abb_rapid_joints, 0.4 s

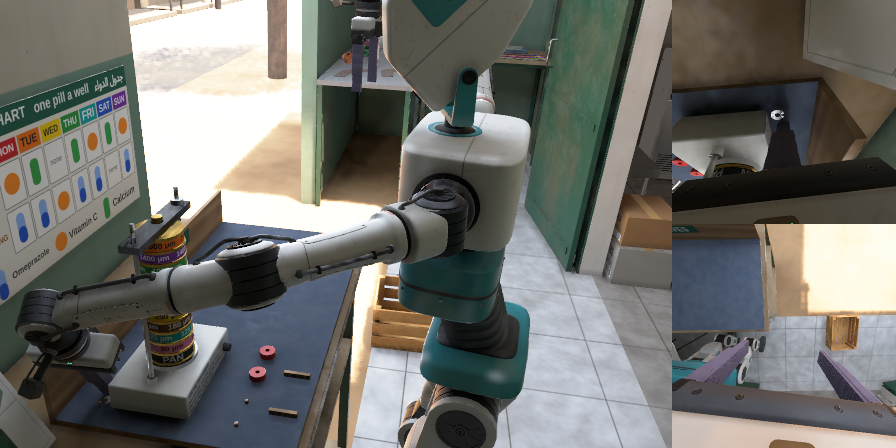R joints 166 52 -138 80 126 -115 17, 373 -415 1279, 0 0 -100, 0 -100 0, 128. L joints 87 51 -112 36 137 -78 80, 561 453 892, 11 -46 -88, 97 23 0, 0. Torso joints 386. Base. Camera -65 1078 1596, 29 -86 -43, -94 -33 3
T_ROB_R: MoveAbsJ [165.8,52.5,-138.0,80.5,125.6,-115.1,17.4], vmax, fine, tool0;
T_ROB_R: g_MoveTo 128.0;
T_ROB_L: MoveAbsJ [87.3,50.8,-111.6,36.1,137.4,-78.5,79.8], vmax, fine, tool0;
T_ROB_L: g_MoveTo 0.0;
Set_torso [385.6];
Set_base [0.0,0.0,0.0];

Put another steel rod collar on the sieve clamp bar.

T_ROB_L: MoveAbsJ [86.7,50.6,-111.3,35.6,137.5,-78.4,79.3], vmax, fine, tool0;
